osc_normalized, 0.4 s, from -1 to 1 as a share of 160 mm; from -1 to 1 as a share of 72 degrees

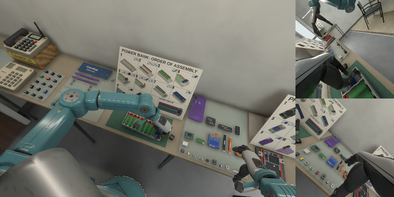R 400 -430 1007, 0 0 -100, 100 0 0, 96, tips 15 -12 123, 21 106 124, 4 106 125. L 462 -115 895, 0 0 -100, 7 100 0, 5, tips 15 -33 125, 16 -61 126, 7 -44 74. Base. Camera 202 -95 1620, 50 13 -86, 33 -94 5

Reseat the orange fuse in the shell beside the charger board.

[0.000, 0.000, 0.000, 0.000, 0.000, 0.000, -1.00, 0.000, 0.000, 0.000, 0.000, 0.000, 0.000, 0.000, 0.000, 0.000, -0.019, -0.086, -0.005, 0.000, 0.000, 0.000, 1.00, 0.005, -0.032, -0.011, 0.002, 0.038, -0.010, 0.000, 0.000, -0.014, 0.000, 0.000, 0.000]
